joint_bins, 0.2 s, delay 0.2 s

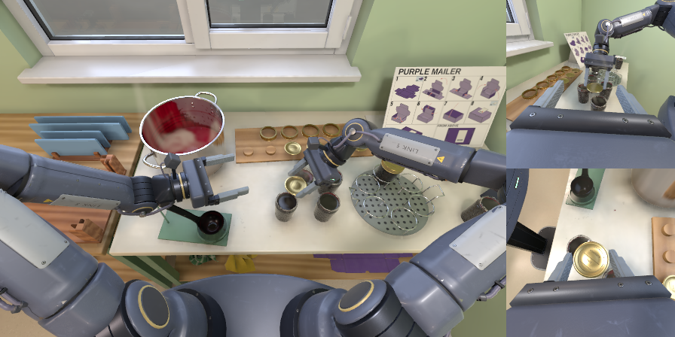R joints 49 54 62 104 145 -58 -77, 425 -129 145, -14 59 -80, 97 23 0, 66. L joints 30 30 22 135 90 51 11, 386 42 254, 36 -92 -15, -93 -36 0, 96. Torso joints 572. Base. Head 0 54. Camera 45 0 755, 58 0 -81, 0 -100 0

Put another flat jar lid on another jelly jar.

127 132 123 133 122 137 131 145 128 128 128 128 128 128 128 222 128 128 128 128 128 128
